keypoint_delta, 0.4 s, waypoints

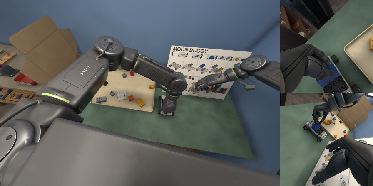R 373 448 291, 0 100 0, -99 0 12, 80, tips 13 -7 104, 18 85 106, 3 85 106, -11 86 102, -23 83 88. L 139 515 216, 3 94 33, 13 -33 93, 9, tips 13 -26 105, 20 -48 106, 5 -49 106, -8 -36 48, -18 -34 43. Camera 577, 0 86 52, 100 0 0

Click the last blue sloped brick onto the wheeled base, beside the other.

R500499500503502499494500502t500500500i500501500m500500500r500500500l500502499 L500504501499502491501496508t502486496i499507498m500506498r500501501l500500500
